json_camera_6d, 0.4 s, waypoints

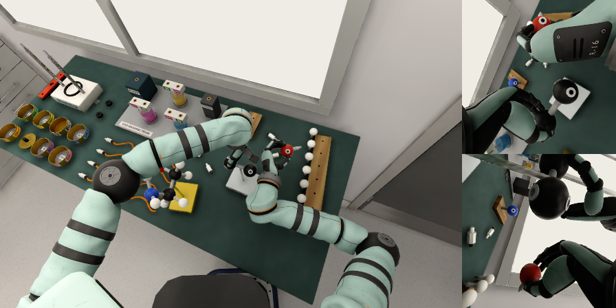R 162 -7 766, 76 -35 55, -48 -87 11, 28, tips 13 17 104, 18 59 106, 3 57 105. L 6 22 783, -34 71 62, -44 47 -77, 30, tips 13 -18 104, 18 -59 105, 3 -61 105. Base. Camera 850, -13 -46 -88
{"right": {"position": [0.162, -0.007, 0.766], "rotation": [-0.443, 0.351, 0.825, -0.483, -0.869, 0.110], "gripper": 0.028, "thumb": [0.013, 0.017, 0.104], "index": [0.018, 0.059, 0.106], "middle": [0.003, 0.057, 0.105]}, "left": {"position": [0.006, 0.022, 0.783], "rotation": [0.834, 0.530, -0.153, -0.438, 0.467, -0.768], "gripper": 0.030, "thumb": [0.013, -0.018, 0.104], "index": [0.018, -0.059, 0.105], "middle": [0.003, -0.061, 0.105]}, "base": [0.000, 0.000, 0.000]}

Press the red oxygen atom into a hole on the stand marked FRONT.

{"right": {"position": [0.064, 0.058, 0.711], "rotation": [-0.118, 0.513, 0.850, -0.566, -0.738, 0.366], "gripper": 0.014, "thumb": [0.015, 0.034, 0.100], "index": [0.017, 0.048, 0.103], "middle": [0.003, 0.053, 0.103]}, "left": {"position": [0.006, 0.022, 0.782], "rotation": [0.834, 0.531, -0.154, -0.439, 0.468, -0.767], "gripper": 0.015, "thumb": [0.014, -0.033, 0.101], "index": [0.018, -0.049, 0.102], "middle": [0.004, -0.056, 0.104]}, "base": [0.000, 0.000, 0.000]}
